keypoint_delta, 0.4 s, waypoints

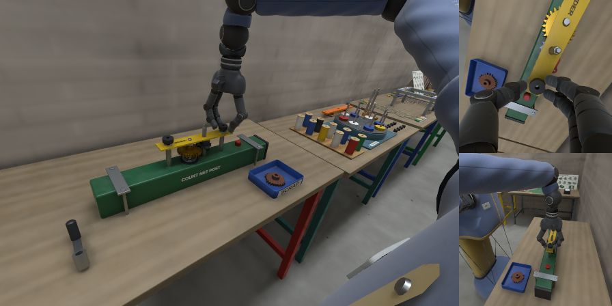R 15 289 668, 0 100 0, -85 0 53, 31, tips 0 -27 176, 15 27 178, -15 26 178. Camera 472, 6 51 86, 99 -11 0

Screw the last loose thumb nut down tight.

R500500502511500539489500461t500498500i500501500m500502500
